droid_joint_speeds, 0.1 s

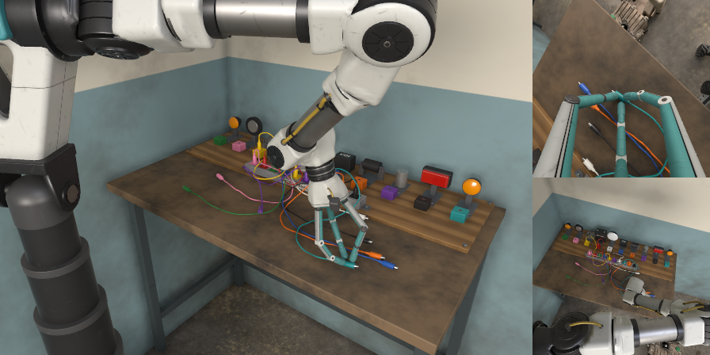R joints 66 104 -124 130 38 -62 -25, 170 -581 23, -10 -31 -95, 27 91 -32, 11, tips 0 -14 198, 10 6 198, -10 6 198. Torso joints 459. Base. Camera -589 -516 608, 88 13 -46, 14 -99 -1

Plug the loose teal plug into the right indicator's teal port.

[-0.02, -0.07, -0.05, -0.06, -0.04, 0.05, 0.07, 0.89, 0.000, 0.000, 0.000, 0.000, 0.000, 0.000, 0.000, 0.000, 0.000, 0.000, 0.000, 0.000, 0.00]
